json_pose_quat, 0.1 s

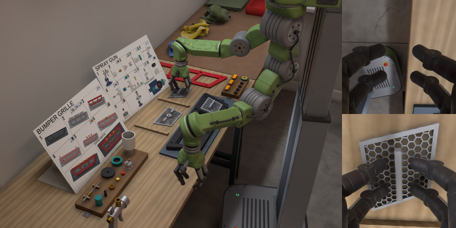R 501 -279 21, 0 0 -100, -98 18 0, 27, tips 18 -22 147, 18 21 147, -18 21 147, -18 -21 147. L 346 481 117, 0 0 -100, 96 -27 0, 29, tips 18 23 146, 18 -23 146, -18 -23 146, -18 23 146. Base. Camera 225 1590 1209, 14 -80 -58, -99 -17 0
{"right": {"position": [0.501, -0.279, 0.021], "rotation": [0.000, 0.642, -0.767, -0.001], "gripper": 0.027, "thumb": [0.018, -0.022, 0.147], "index": [0.018, 0.021, 0.147], "middle": [-0.018, 0.021, 0.147], "ring": [-0.018, -0.021, 0.147]}, "left": {"position": [0.346, 0.481, 0.117], "rotation": [0.000, 0.796, 0.606, 0.000], "gripper": 0.029, "thumb": [0.018, 0.023, 0.146], "index": [0.018, -0.023, 0.146], "middle": [-0.018, -0.023, 0.146], "ring": [-0.018, 0.023, 0.146]}, "base": [0.000, 0.000, 0.000]}

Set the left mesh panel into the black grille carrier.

{"right": {"gripper": 0.021, "thumb": [0.018, -0.017, 0.147], "index": [0.018, 0.016, 0.147], "middle": [-0.018, 0.016, 0.147], "ring": [-0.018, -0.017, 0.147]}, "left": {"gripper": 0.030, "index": [0.018, -0.024, 0.146], "middle": [-0.018, -0.024, 0.147], "ring": [-0.018, 0.024, 0.147]}}
